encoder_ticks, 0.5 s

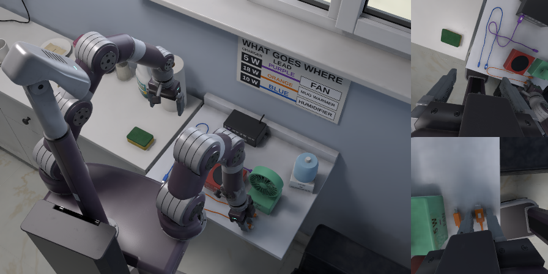R joints 16 28 95 55 -97 15 173, 284 -314 17, -1 -27 -96, -100 5 0, 30. L joints -20 33 4 101 0 43 20, 453 50 319, -1 1 -100, 0 -100 -1, 94. Torso joints 855. Base. Camera -466 -506 1575, 54 24 -80, 38 -92 -2
2231,2370,3125,2673,946,2222,4021,30,1825,2420,2092,3196,2043,2538,2276,94,855,0,0,2048

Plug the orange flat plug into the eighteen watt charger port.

2229,2375,3126,2667,948,2221,4021,30,1825,2420,2092,3195,2043,2539,2276,94,855,0,0,2048
